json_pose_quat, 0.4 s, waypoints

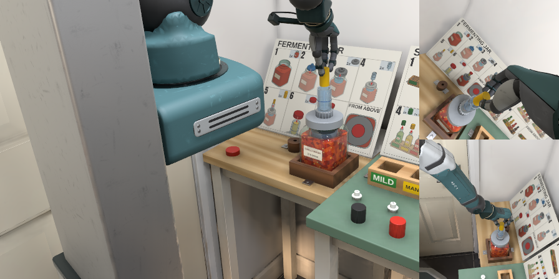R 572 163 289, 5 2 -100, 96 28 5, 16, tips 14 29 124, 24 61 125, 6 61 125. Base. Camera -281 -546 635, 52 74 -43, 79 -61 -10
{"arm": {"position": [0.572, 0.163, 0.289], "rotation": [0.016, 0.601, 0.799, 0.022], "gripper": 0.016, "thumb": [0.014, 0.029, 0.124], "index": [0.024, 0.061, 0.125], "middle": [0.006, 0.061, 0.125]}, "base": [0.000, 0.000, 0.000]}

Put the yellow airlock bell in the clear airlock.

{"arm": {"position": [0.572, 0.163, 0.262], "rotation": [0.020, 0.601, 0.798, 0.025], "gripper": 0.001, "thumb": [0.016, 0.040, 0.121], "index": [0.023, 0.056, 0.124], "middle": [0.006, 0.056, 0.124]}}
